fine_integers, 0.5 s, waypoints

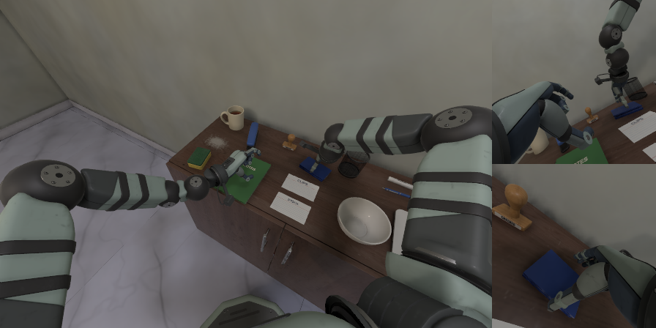R 545 -424 818, 12 11 -99, 54 -84 -3, 81, tips 13 -10 104, 18 88 105, 3 89 105, -10 89 102. L 508 -147 929, 14 -77 -62, -55 46 -70, 42, tips 13 -2 99, 13 -77 100, 5 -36 62, -8 -34 56. Camera 130 -21 1395, 63 -16 -76, -24 -97 0
54520,-42400,81817,-29382,-8506,-2218,8060,1262,-951,10357,1800,8813,10460,316,8869,10480,-1044,8946,10248,50792,-14710,92886,8722,-25719,12978,4196,1284,-199,9883,1300,-7665,9952,516,-3644,6236,-804,-3357,5572

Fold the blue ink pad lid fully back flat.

54366,-42205,80905,-29904,-8398,-2070,8060,1280,-932,10301,1791,8730,10480,322,8889,10478,-1036,8942,10251,50784,-14695,92892,8721,-25717,12978,4170,1210,-256,9840,1305,-7670,9948,518,-3645,6247,-807,-3357,5582
